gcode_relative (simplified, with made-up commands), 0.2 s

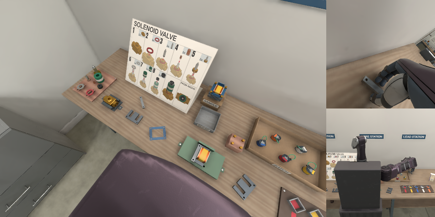R 542 -509 713, 0 0 -100, 37 -93 0, 23, tips 13 21 105, 19 57 106, 5 57 105, -8 33 55, -17 32 50. Base. Camera 107 32 1234, 42 26 -87, 53 -85 0

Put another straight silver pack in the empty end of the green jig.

G91 G1 X-0.2 Y0.3 Z-2.0 A0.0 B0.0 C0.0 S22.6
